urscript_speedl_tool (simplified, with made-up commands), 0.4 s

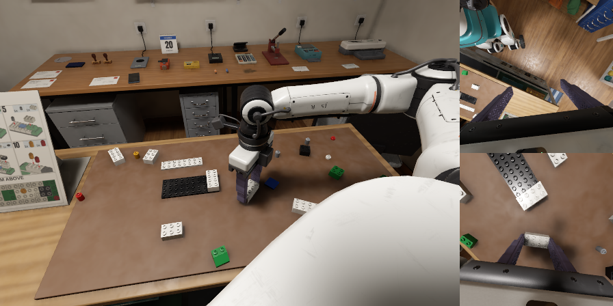R 51 477 369, 0 100 0, 55 0 84, 62. L -454 96 -147, 0 100 0, -73 0 -68, 128. Base. Head -43 43. Camera 1371, 0 68 73, 100 0 0

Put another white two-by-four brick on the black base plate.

right: speedl(in_tool([0.072, -0.029, -0.083, 0.00, 0.01, -0.38]), a=5)
right: rq_move(150)
left: speedl(in_tool([0.000, 0.000, 0.000, 0.00, 0.00, 0.00]), a=5)
left: rq_move(0)
set_base([0.000, 0.000, 0.000])
set_head([0.00, 0.00])
